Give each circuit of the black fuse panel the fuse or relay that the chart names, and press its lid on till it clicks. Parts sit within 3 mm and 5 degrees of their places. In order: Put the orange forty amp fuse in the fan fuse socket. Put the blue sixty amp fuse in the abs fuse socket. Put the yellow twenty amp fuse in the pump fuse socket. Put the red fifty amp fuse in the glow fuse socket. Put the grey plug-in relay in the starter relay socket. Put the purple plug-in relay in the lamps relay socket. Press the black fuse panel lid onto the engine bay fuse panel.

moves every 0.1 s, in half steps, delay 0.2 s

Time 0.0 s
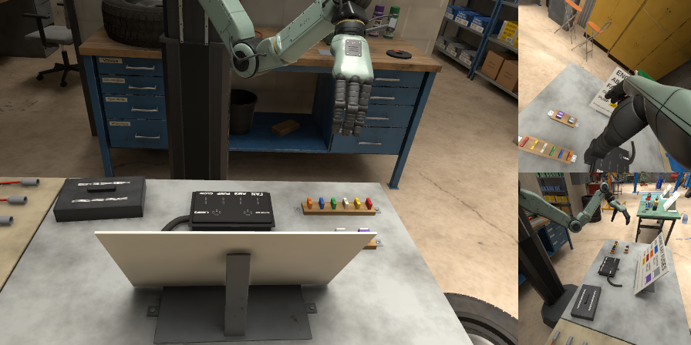C535 R557588439500600500495500400115t519487648i527625649m505626650r484626645e502583514

hold
R500504500
R500516500e500516500
R500532500e500534500
R500546500e499544502
R500550500e497546503
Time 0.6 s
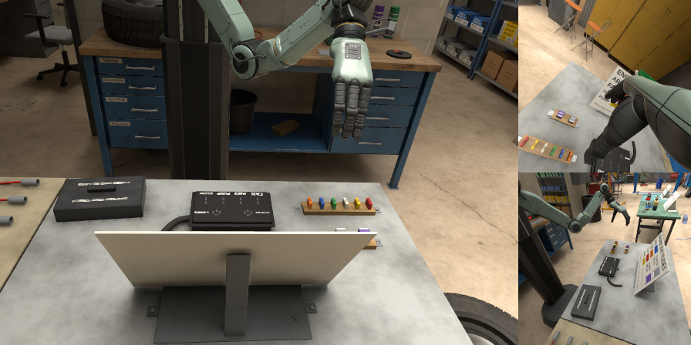C535 R557590439500600500495500400115t519487648i527625649m505626650r484626645e502584514

R498548499e497544501
R498542499e497542501
R500538500e500538500
R500536500e500538500
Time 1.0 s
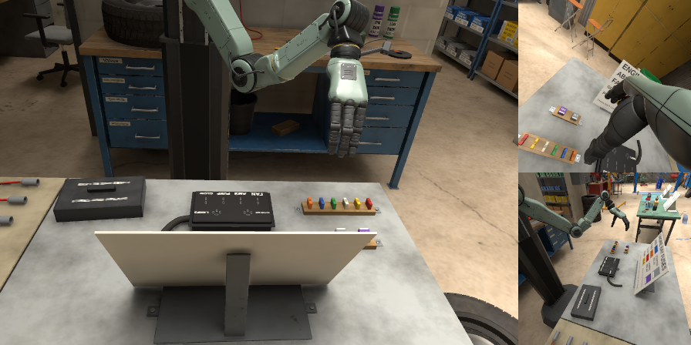C535 R557601439500600500495500400115t519487648i527625649m505626650r484626645e502594514

R500536500e500538500
R500536500e500538500
R500530500e503536497
R500516500e506524496
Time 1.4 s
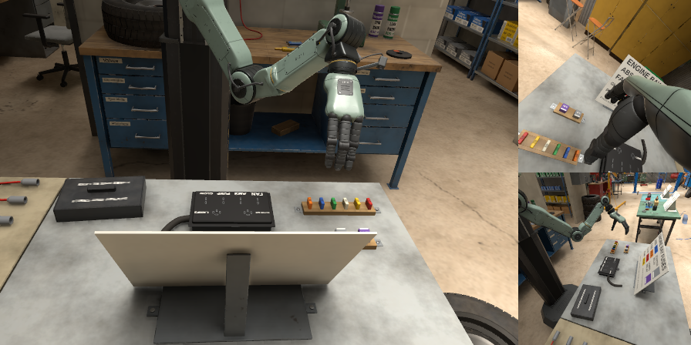C535 R557610439500600500495500400115t519487648i527625649m505626650r484626645e502603514

hold
hold
hold
hold
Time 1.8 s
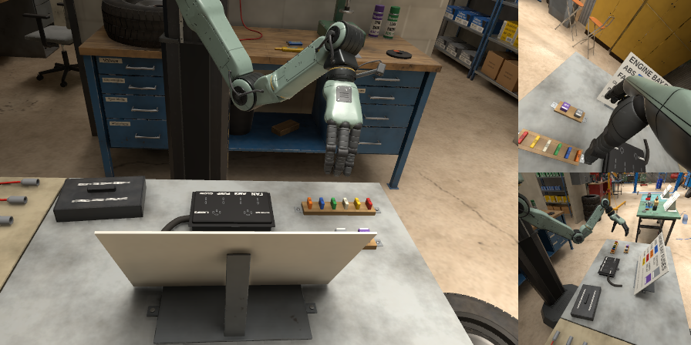C535 R557613439500600500495500400115t519487648i527625649m505626650r484626645e503608514

hold
Rm500498500
Ri497500500m500477498r500488501
Ri495500500m501448482r500451492
Ri493500499m502436455r502430465
Rm502455450r503442438
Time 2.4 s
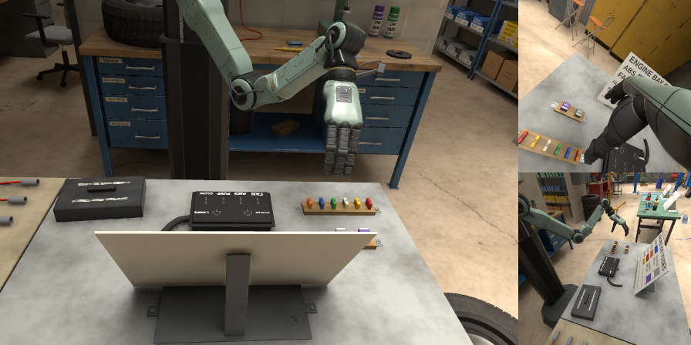C535 R557613439500600500495500400115t519487648i527625649m505618650r484623646e502608514

Rm502481466r503474446
Rm501496487
Rm500499493r500500492
Ri500501500m500500494
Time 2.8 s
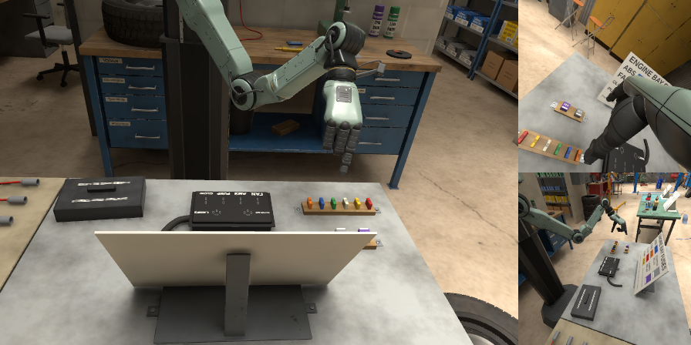C535 R557613439500600500494500400081t519487647i520621650m507553598r487548588e502608514

R496508505t500503501i500497500
R492524512t500507501i500493500
R486540521500498500500t500510501i500491500
R482552527500494500500t500511500i500491500
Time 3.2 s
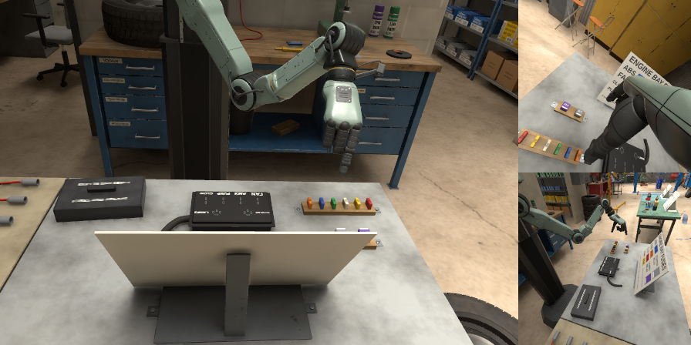C535 R556613439500600500495500400080t520488648i520620650m508553590r486548580e502608514

R476564532500492500500t500510500i500490500
R475574536500490500500t500510500i500490500
R477578534500488500500t500510500i500489500
R479578529500488500500t500511500i500490500
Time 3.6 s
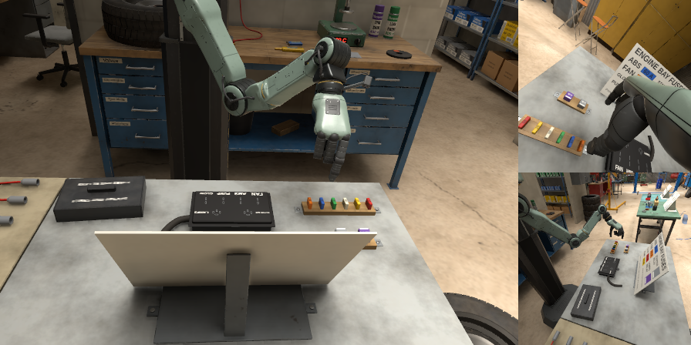C535 R553625445500600500498500400060t520501649i520607650m508552590r486548580e495617521

R484572522500492500500t500511500i500489500
R491562514500496500500t500510500i500490500
R495548507t500510500i500495500
R497532501t500499500
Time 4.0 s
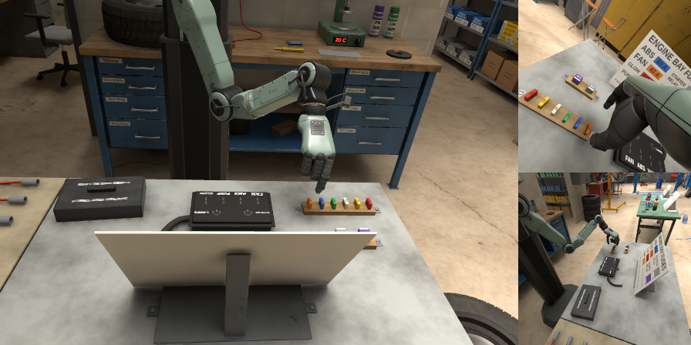C535 R548642451500600500506500400040t520514649i520594650m508552590r487548580e484626530

R500518500t500510499i501487498m500500498r500500498
Rt499500500i500498500m500500501r500500499
R500500500t500504500i499501500m500500501
Rr500500501
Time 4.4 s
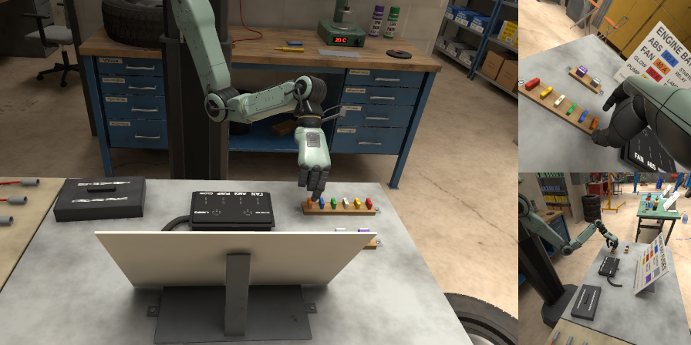C535 R547649452500600500507500400029t520521649i520586650m508552589r486548580e481628532

Rt500502500
hold
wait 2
R498516499
R499532497
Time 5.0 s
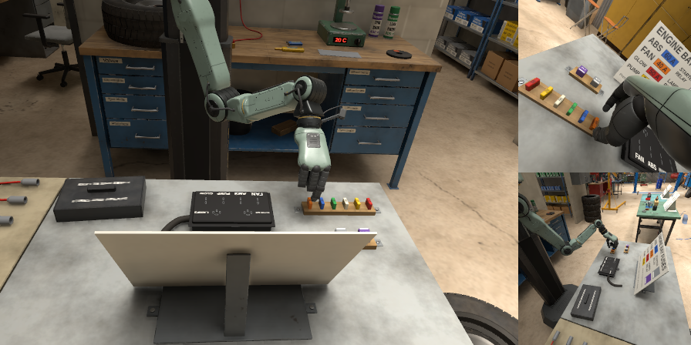C535 R548649452500600500507500400025t519525649i520586650m508552590r486548580e481628532

R499534497
R498530499
R497522501
R500516500
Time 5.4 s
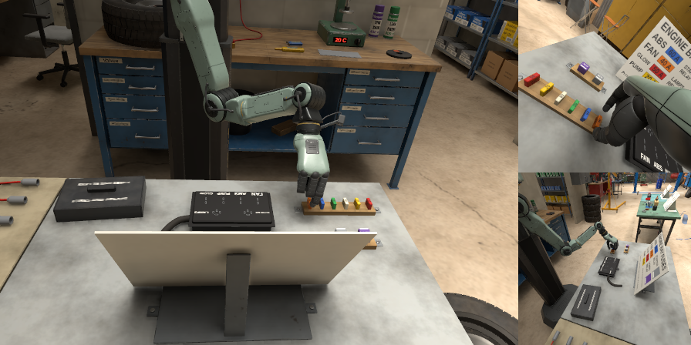C535 R547655452499600500507500400025t519525649i520587650m508552590r486548580e480629533

hold
R500502500
hold
hold
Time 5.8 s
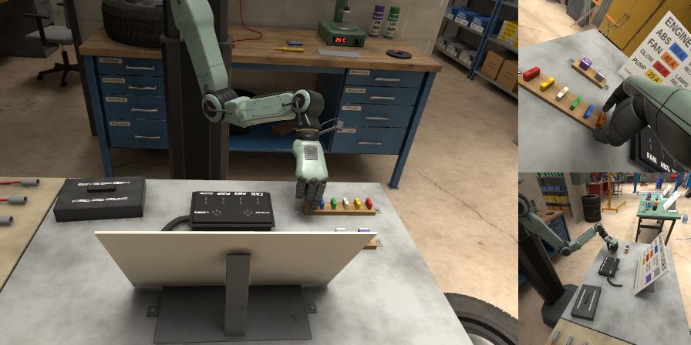C535 R547658452500600500507500400025t519525649i520587650m508552590r486548580e479629534

Rt500502500i500499500
Rt500505500i500496500
Rt500505500
Rt500505500i500496500
Rt500504500i501496500
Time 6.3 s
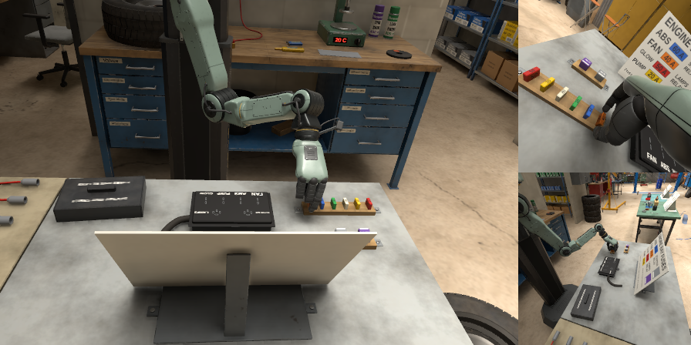C535 R547658452500600500507500400021t520529649i520585650m508552590r486548580e479629534

Rt500504500i501496500
Rt500504500i501496500
Rt500504500i500496500
Rt500503499i500497499
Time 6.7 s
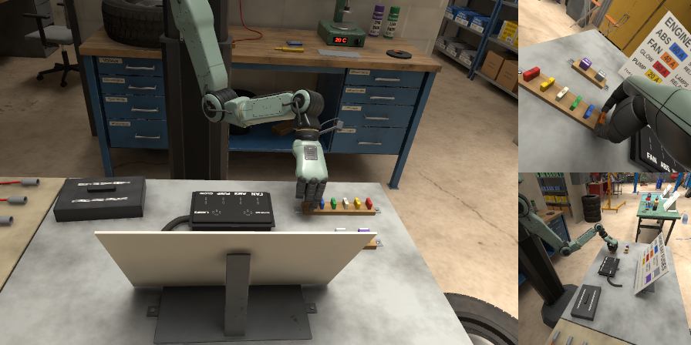C535 R547658452500600500507500400013t520534649i521580650m508552590r486548580e479629534

Rt501509497i501491497m500500497r500500497
Rt501516495i502484495m500499496r500500496
Rt501518495i502483495
R500496500m500500496r500500496
R500482500m500500496
R500462500t502517495m500500496r500500497
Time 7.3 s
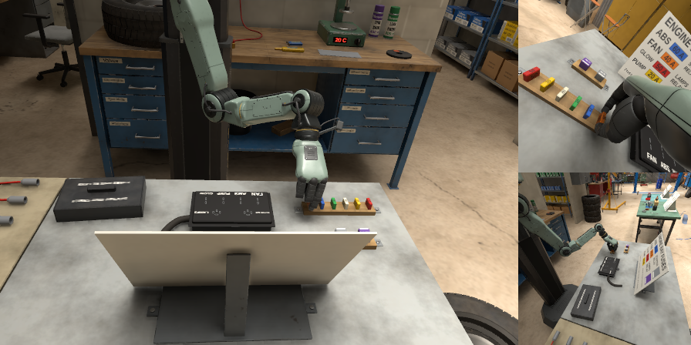C535 R547658452500600500507500400010t519536648i521578649m508552586r487548576e479629534

R498444499m500500496r500501497
R494430500
R476426496m500500496r500501497
R456428493500502500500
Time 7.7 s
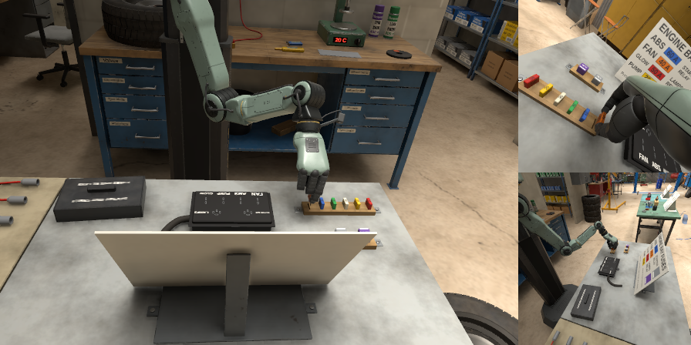C535 R547651452500600500507500400010t519536648i521578649m508552581r487549572e481628533

R434450489m500501497r500501497
R417474487502502501500
R409492487
R408500484m500501499r500502499
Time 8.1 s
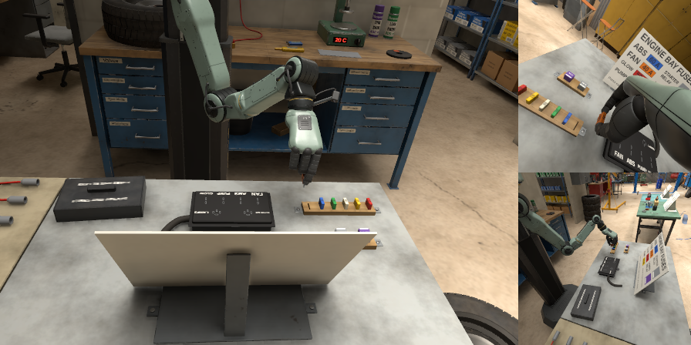C535 R538636450500600499506499400010t519536648i521578649m508552577r486550569e480627530

R414514486
R426528488500502500500
R450538491
R474542495
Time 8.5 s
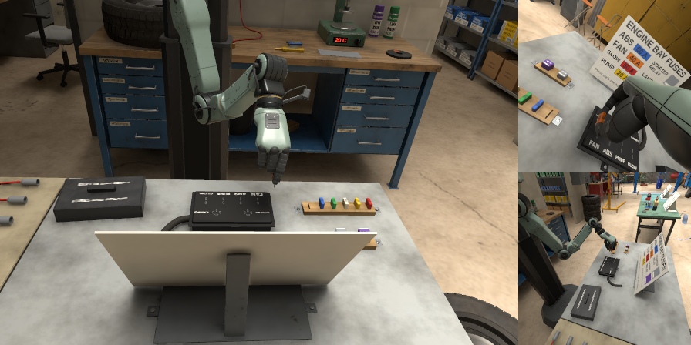C535 R518636447500600500506500400011t519536648i521578649m508554576r486552567e470631531

R492534499
R500522500
R500510500
hold
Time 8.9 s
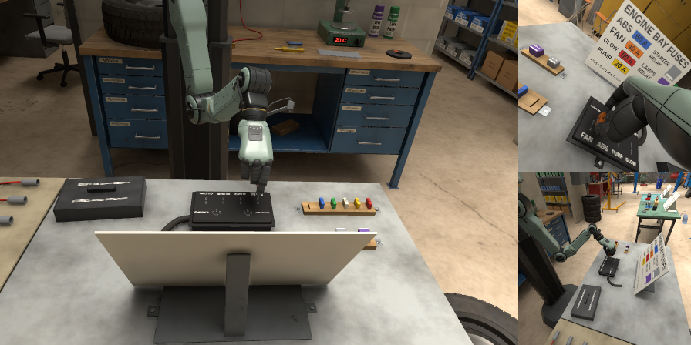C535 R511644446501600500505500400011t519536648i521578649m508554576r486552567e464633536

hold
hold
hold
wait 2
R501508503
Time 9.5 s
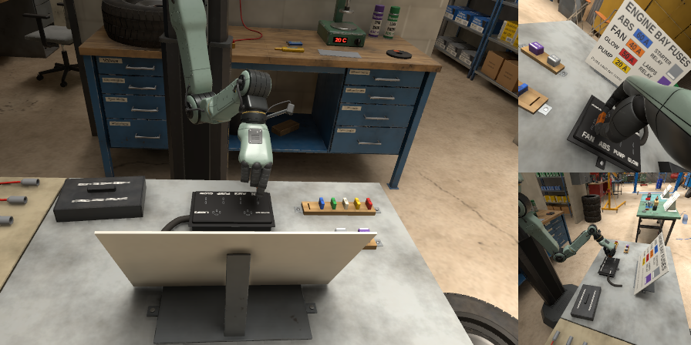C535 R511646446500600500505500400011t519536648i521578649m508554576r486552567e464634537

R501516504
R499516504
R499514502
R500512500
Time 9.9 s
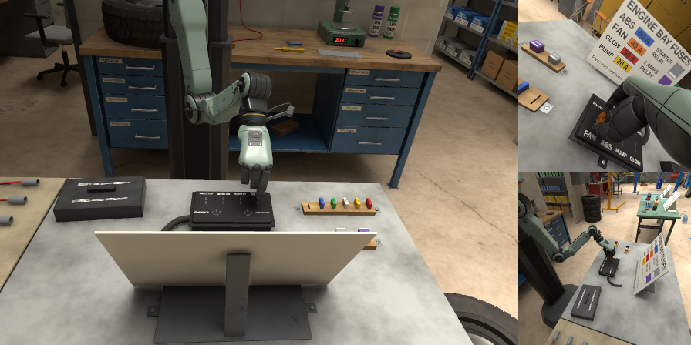C535 R511648446500600500505500400011t519536648i521578649m508554576r486552567e463634537

R500510500
R500508500
hold
hold
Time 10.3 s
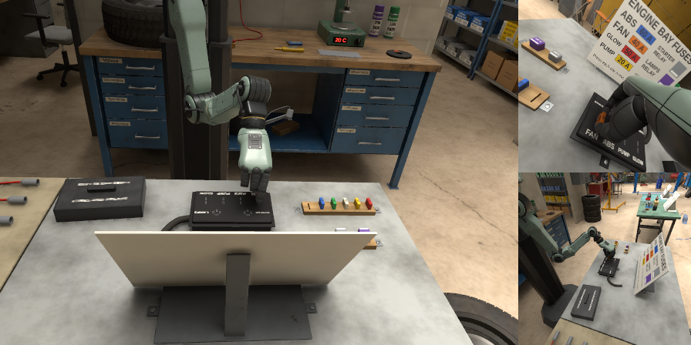C535 R511650446501600500505500400011t519536648i521578649m508554576r486552567e463634539

R500510500
R500516500
R500514500
hold
hold
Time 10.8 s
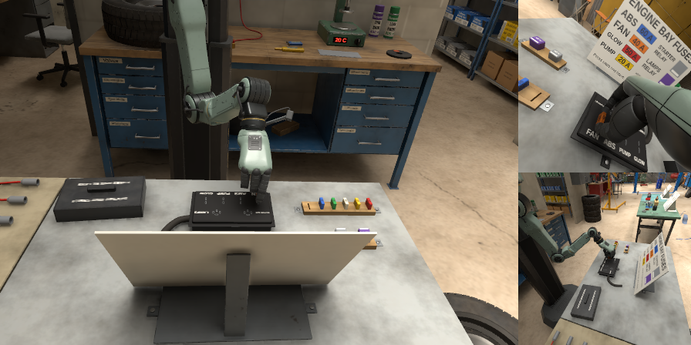C535 R511651446501600500505499400011t519536648i521578649m508554576r486552567e462634539

R500508500t501509498i501491498
R500506500501500503500t500501500i500500501
R500504500t500499500i500501500
R500498500
R500476500t500499500i500500499
